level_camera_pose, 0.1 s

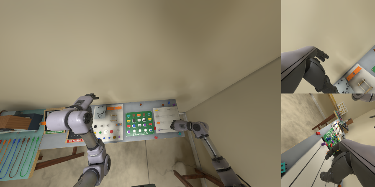R 290 848 106, -10 93 35, -99 -4 -17, 23, tips 15 20 125, 23 73 126, 5 43 74, -11 40 66, -27 37 60. L -290 556 178, -7 100 6, -5 5 -100, 96, tips 15 12 123, 26 -105 124, 5 -106 125, -16 -106 122, -40 -102 103. Base. Head -6 64. Camera 930, 0 90 43, 100 0 0
R573712277490593535401496483023t500500500i500500500m500500500r500500500l500500500 L428639295493600506495505400096t500500500i500500500m500500500r500500500l500500500 B500500500 E500500

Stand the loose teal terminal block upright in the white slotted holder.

R580713269493598521402498480023t500501500i500501500 L428639295493600506495506400096
